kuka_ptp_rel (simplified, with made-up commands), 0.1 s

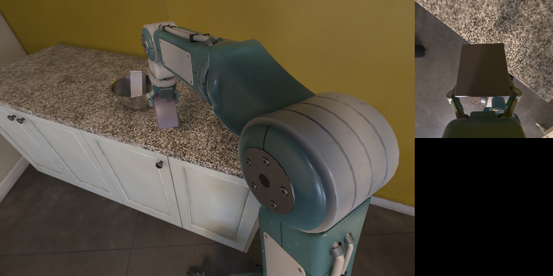R joints -25 13 84 0 62 11, 524 232 740, 33 15 -93, 24 -97 -7, 59. Base. Camera 28 149 1067, 71 -7 -70, -9 -100 0

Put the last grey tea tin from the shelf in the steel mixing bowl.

GRIP(49.8)
SET_base({forward 6.0, left 31.6, turn_left -2.61})
